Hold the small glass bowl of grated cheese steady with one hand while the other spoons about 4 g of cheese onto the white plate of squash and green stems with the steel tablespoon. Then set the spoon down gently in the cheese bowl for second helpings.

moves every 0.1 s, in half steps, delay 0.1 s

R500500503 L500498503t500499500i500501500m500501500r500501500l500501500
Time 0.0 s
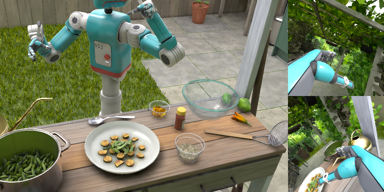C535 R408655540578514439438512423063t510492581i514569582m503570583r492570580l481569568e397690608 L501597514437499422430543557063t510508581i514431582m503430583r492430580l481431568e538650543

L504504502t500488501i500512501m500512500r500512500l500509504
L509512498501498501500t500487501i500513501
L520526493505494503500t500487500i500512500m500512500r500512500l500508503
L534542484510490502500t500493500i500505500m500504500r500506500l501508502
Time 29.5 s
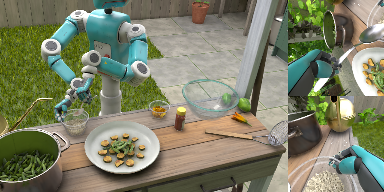C535 R429714507520556420402517488000t510527581i514533583m503532583r492529580l482530572e409668571 L461679491543584467571491570000t508470579i513473575m505478551r495477567l487475536e504667532

L497514505497500497500
L497530508496500496500
L495542510495502494500
L492548509493502495500
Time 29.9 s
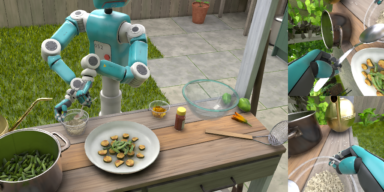C535 R429714507519556420402517489000t510527581i514533583m503532583r492529580l482530572e409668571 L460683491545582465571491570000t508470579i513473575m505478551r495477567l487475536e504669532

L492548509493500495500
L494542508496500496500
L495536507
L497530505501500501500
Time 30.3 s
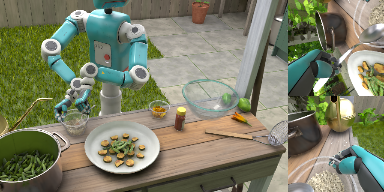C535 R429714507520556420402517489000t510527581i514533583m503532583r492529580l482530572e409668571 L459693492548579462571491570000t508470579i513473575m505478551r495477567l487475536e504674534

L498526504503500503500m499500503r499499500
L498524504505500506500m498500505r499498499
L498522504509500510500m498500507r499498498
L498520504511500512500r499501495
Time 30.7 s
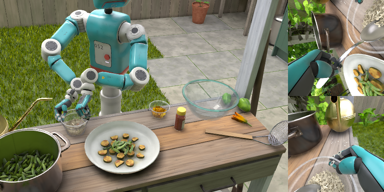C535 R429714507519556420402517489000t510527581i514533583m503532583r492529580l482530572e409668571 L458699492545582465571491570000t508469578i513474574m503477551r493474570l487475536e505677536

L500520506512500513500m501500507r499504493
L500518506515500516500m502500507r499507491
L498520504516500518500
L500518503517500519500
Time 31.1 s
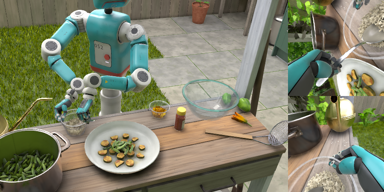C535 R429714507519556420402517488000t510527581i514533583m503532583r492529580l482530572e409668571 L458704493535590473572492569000t508469578i513474574m503478551r493473568l487475536e506679537

L501518501520502520500
L504514499523502523500
L506510498524500527500
L509506495527500530500
